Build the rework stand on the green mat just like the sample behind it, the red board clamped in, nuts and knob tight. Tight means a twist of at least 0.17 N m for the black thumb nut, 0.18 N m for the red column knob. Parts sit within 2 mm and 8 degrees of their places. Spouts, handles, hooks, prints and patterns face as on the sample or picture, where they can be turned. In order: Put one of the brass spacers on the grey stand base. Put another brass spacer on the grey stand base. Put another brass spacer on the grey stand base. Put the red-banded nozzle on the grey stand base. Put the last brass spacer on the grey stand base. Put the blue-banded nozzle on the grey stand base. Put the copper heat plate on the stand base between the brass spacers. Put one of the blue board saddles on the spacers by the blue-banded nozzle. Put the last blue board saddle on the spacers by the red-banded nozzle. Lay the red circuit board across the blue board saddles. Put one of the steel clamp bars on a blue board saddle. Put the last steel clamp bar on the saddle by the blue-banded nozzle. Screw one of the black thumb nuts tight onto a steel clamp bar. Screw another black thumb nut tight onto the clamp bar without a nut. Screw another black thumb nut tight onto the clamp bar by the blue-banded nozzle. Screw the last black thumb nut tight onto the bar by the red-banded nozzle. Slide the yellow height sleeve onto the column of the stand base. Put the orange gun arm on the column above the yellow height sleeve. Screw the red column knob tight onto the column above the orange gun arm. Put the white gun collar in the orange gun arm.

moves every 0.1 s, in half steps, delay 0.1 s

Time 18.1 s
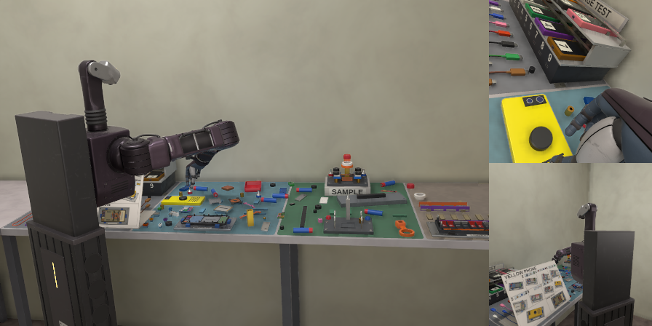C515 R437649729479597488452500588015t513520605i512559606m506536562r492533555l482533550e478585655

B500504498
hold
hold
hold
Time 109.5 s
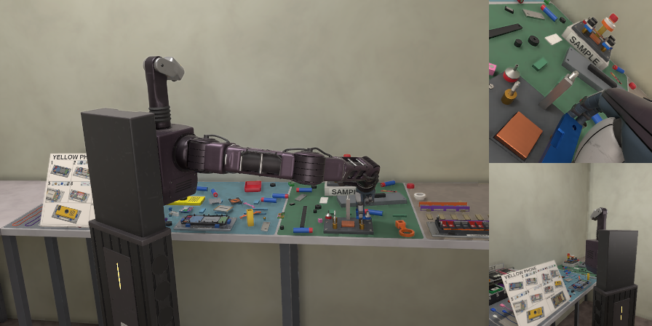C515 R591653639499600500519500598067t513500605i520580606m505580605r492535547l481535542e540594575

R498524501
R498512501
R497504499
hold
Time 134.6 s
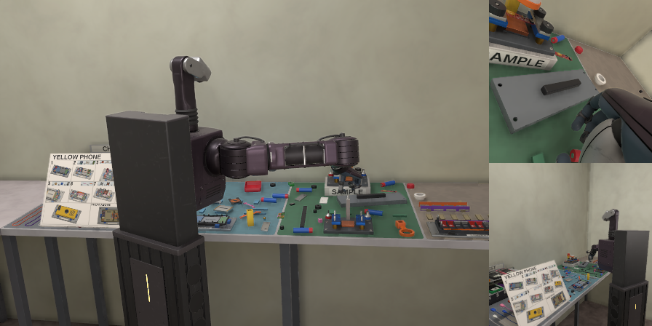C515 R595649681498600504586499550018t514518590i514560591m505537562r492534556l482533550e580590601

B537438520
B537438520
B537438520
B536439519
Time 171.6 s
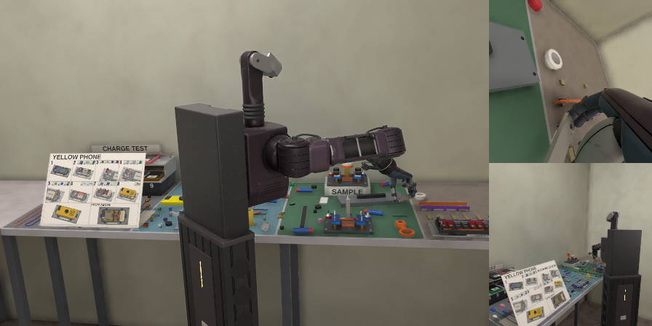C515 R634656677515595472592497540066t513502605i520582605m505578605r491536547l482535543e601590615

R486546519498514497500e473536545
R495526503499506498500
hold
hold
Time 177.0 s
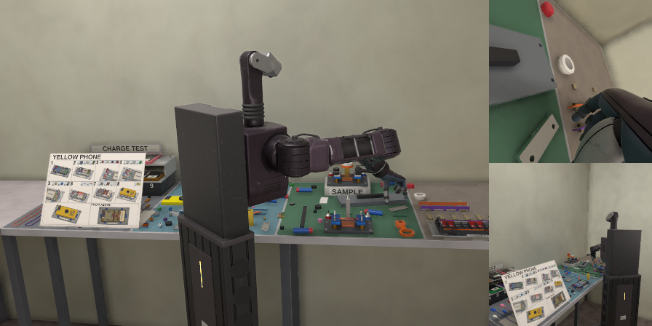C515 R630655675517596478584497554043t513501602i513577602m505537563r492533556l482532550e605587605

R470468460512438514500t500510491i501490491
R473472465509444513500t500501498i500500501
R484482480506464508500t500504499i500497499m500500498r500501498l500501498
R493492493t500503499i500499499m500500499r500501500l501500500
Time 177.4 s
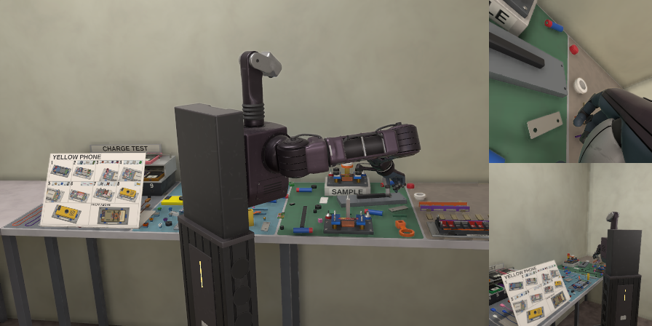C515 R625649667516598492555498583029t513511592i513568593m505537563r492533556l482532550e609582588

Rt500506498i500494497r500500499l500500499
Rt501508498i501493498m500500498r500500498l500500498
Rt501509498i502491498m500500497l501500498 B500499501
Rt500498500i500500501m500500501r500500501l500500501 B505493509
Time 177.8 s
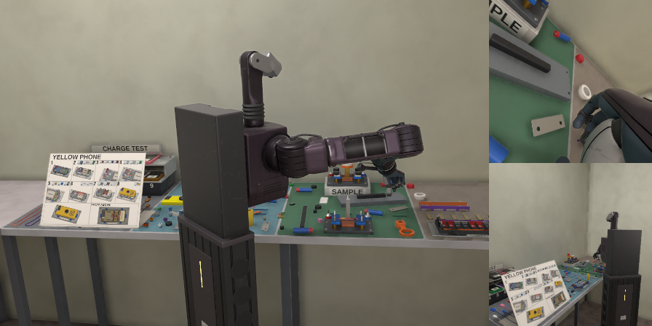C515 R625649667515599493553498585018t514518590i514561590m505537560r492534554l482533548e609582587

Ri499505502 B514482525
B525471542
Rm500500501r500500501 B532462554
B535458559
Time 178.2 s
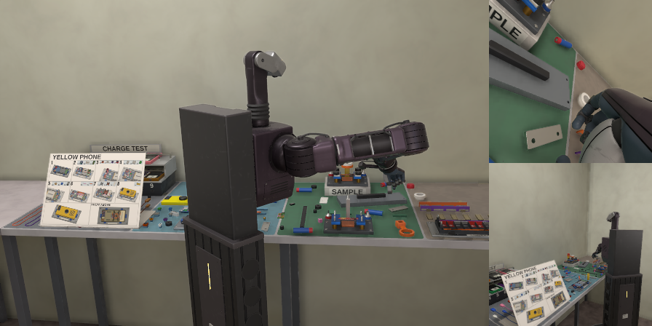C515 R629648675516599494546498589022t513515590i513564592m505537562r492534555l482533550e624582596

B534459558
B530464550
B522474537
B512486521
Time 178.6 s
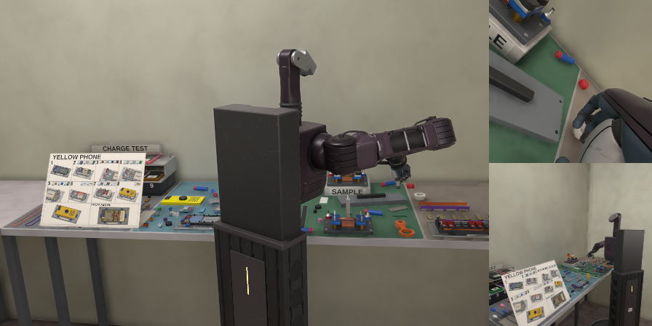C515 R638649691516599497531498595022t513515590i513564592m505536562r492534555l482533550e643582611

hold
hold
hold
hold
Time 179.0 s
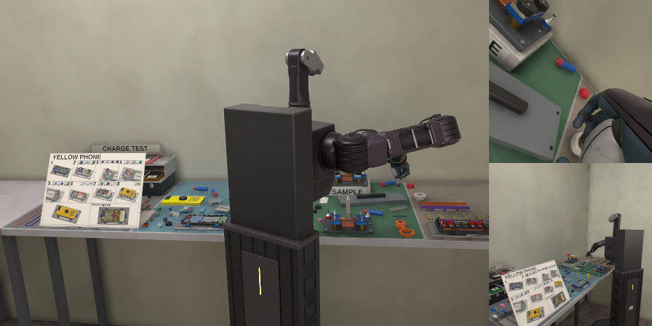C515 R637648693517599497529498596023t513515590i513564592m505536562r492534555l482533550e644582612

hold
hold
hold
R495500496500496500500
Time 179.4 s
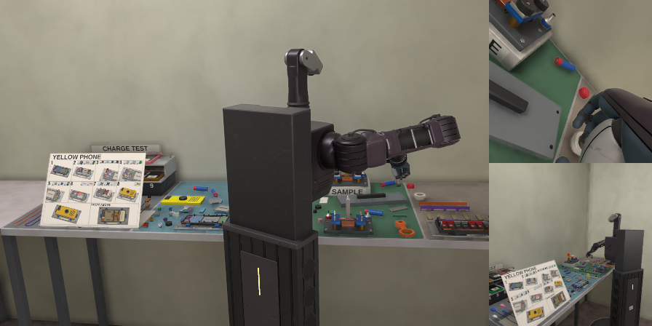C515 R638649693516599497529498596023t513515590i513564592m505536562r492534555l482533550e644582612

R493510483501478504500
R490520468500460510500
R489526456499450513500
R487528453497448514500
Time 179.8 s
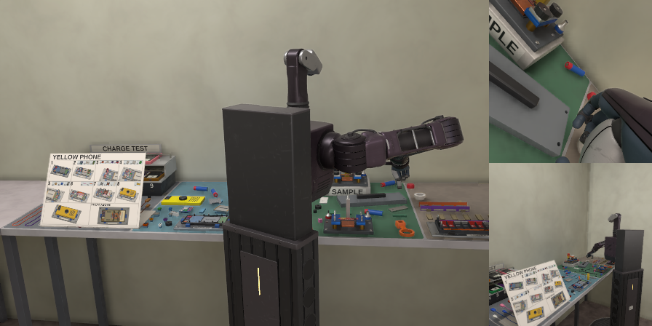C515 R637652689512599500510499600023t513515590i513564592m505536562r492534555l482533550e646583605

R484530453497446514500
R486532459496448512500e507520468
R491536472500458510500
R494538487500472507500
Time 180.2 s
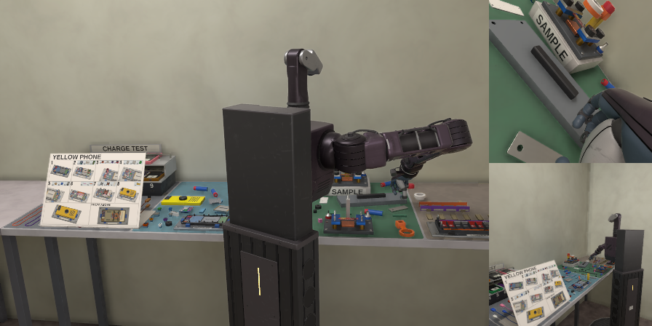C515 R634659680503600500473500596023t513515590i513564592m505536562r492534555l482533550e648587598

R497526495499484503500
hold
R496500501
hold
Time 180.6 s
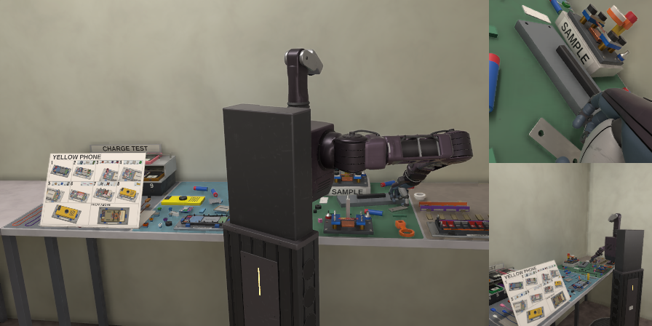C515 R634663679500600501464500593023t513515590i513564592m505536562r492534555l482533550e648591598

hold
hold
R499504498
R500512500
R500520500
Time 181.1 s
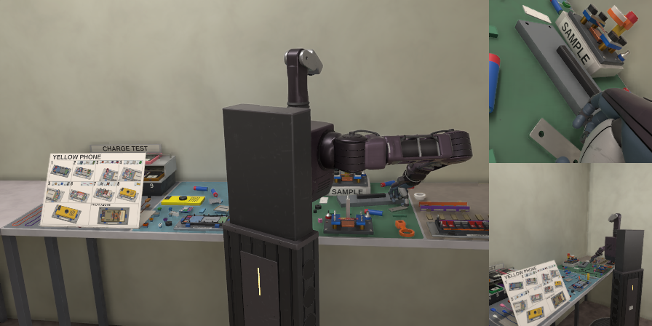C515 R634664679500600500464500593023t513515590i513564592m505536562r492534555l482533550e648591599

R498524501
R497522499
R497514499
R497506499
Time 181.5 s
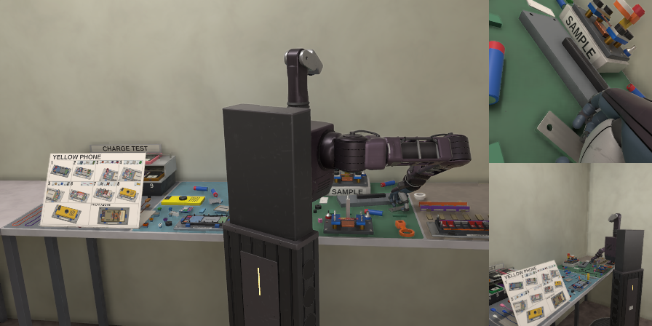C515 R634669679500600501464500593022t513515590i513564592m505536562r492534555l482533550e648594599

hold
hold
Rt501511500i501489500
hold
Rt501506500i501496500
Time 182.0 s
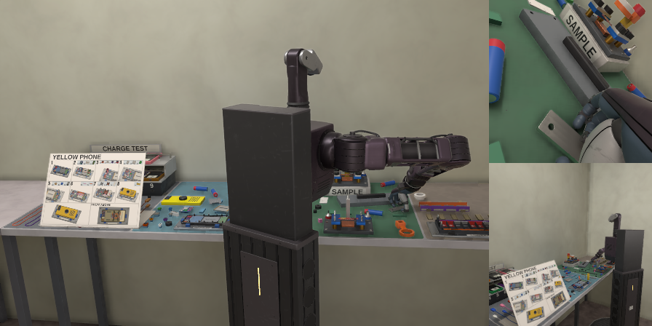C515 R634669679500600501464499593015t514520590i514559591m505536562r492534555l482533550e648594599

Rt500499499i500500499m500500499r500500499
Rt500503498i501496498m500500498r500500498l501500498
Rt500507497i501491496m500500497r500500497
Ri501492497m500500497
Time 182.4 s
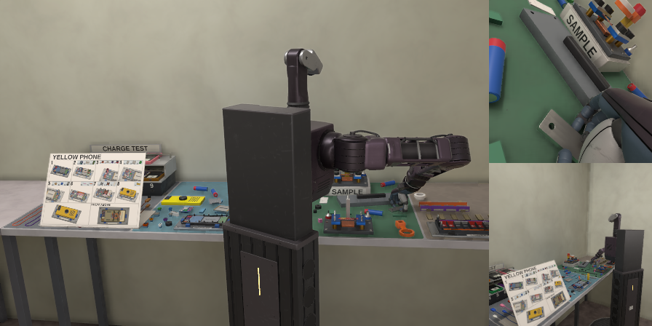C515 R634669679500600501464499593011t514523590i515557590m505536561r492534554l482533549e647594599

Rt501510497i502490497m500500497r500500498l501500498
Rm500500497r500500498
Rr500500498l500500498
Rm500500497r500500498l500500498
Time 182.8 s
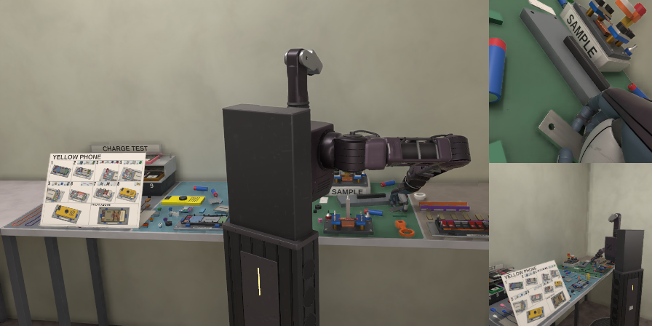C515 R634669679500600501464500593010t514523590i515556591m505537557r492534552l483533547e648594599

R499490498498508501500
R497472499497522499500i501490496m500500498r500500498l500501498e502456503
R498458501497536499500e503448498
R496456501497546499500m500501498r500501498e504472488
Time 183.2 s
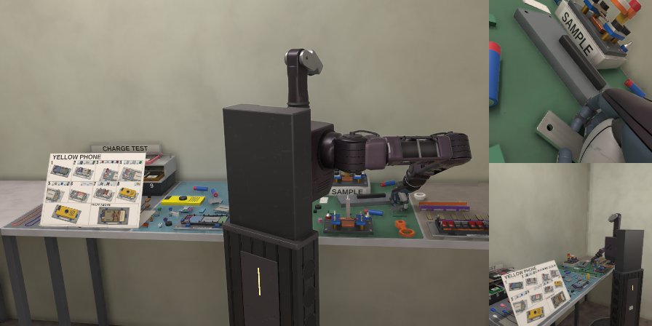C515 R634666679500600499474501596010t514523590i515556591m505537554r492533549l482533544e648588600

R496460501497554499500e503488483
R498462501499560498500e502496489
R499458503500564500500e501498494
R499460503500566500500e499498506
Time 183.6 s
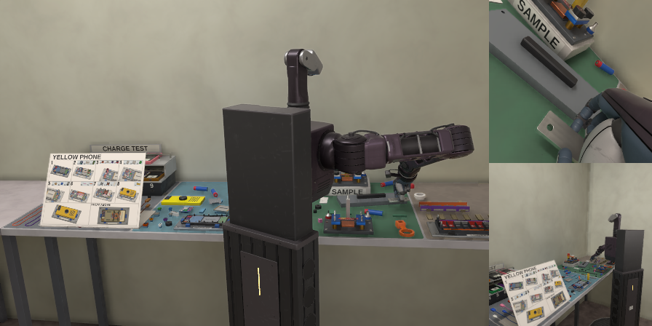C515 R634657679500600498513502599011t514523591i514556591m505538553r492534548l482534544e648586597

R498466501498566501500e497496517
R497468499498564501500e496492522
R496470501497556499500e493482532
R497482499497534499500e494484523
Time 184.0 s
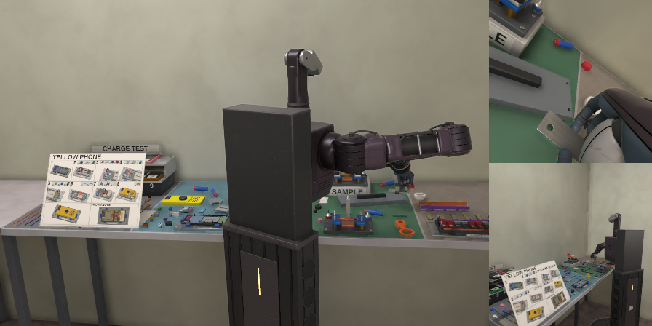C515 R634650679498600497556504583011t514523591i514556591m505538553r492534548l482534544e647584602

Re499492506
hold
hold
hold
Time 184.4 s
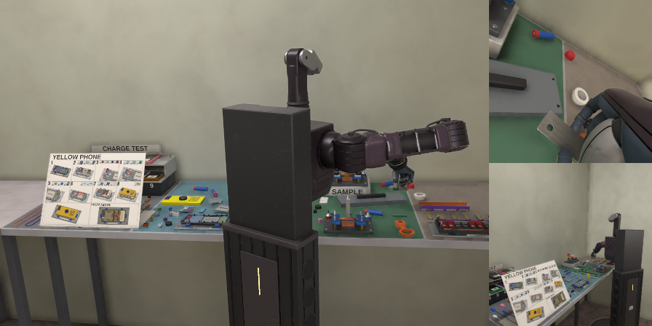C515 R634649679498600496564504577011t514523591i514556591m505538553r492534548l482534544e647583603

R497498502
hold
R496500501
R496500501
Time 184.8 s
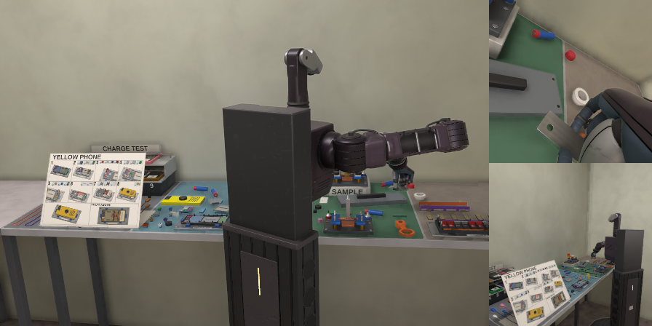C515 R634649679498600496564504577011t514523591i514556591m505538553r492534548l482534544e647584603

hold
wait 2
B498502500
B492507500
B485514500
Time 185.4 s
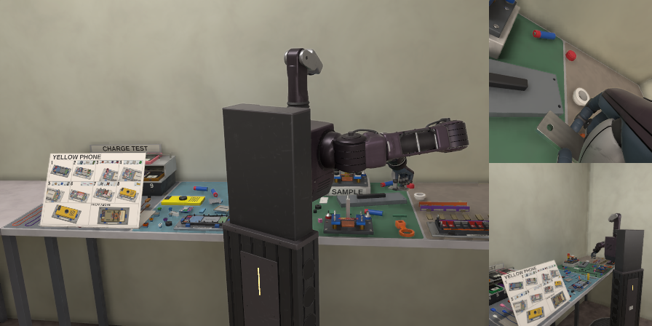C515 R633649679497600496564505577011t514523591i514556591m505538553r492534548l482534544e645584603

B478521500
B472527499
B467532499
B462537499
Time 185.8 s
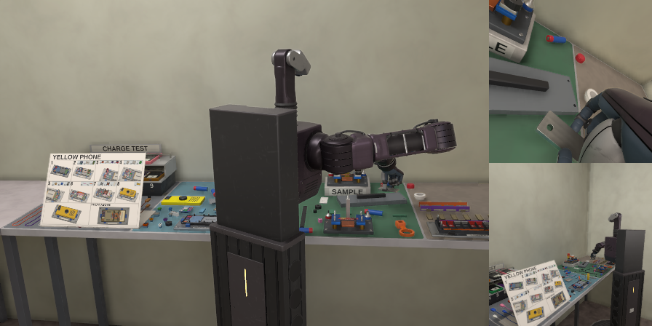C515 R619649677498600496564504577011t514523591i514556591m505538553r492534548l482534544e630584601

B457541500
B453544500
B451547500
B450548499
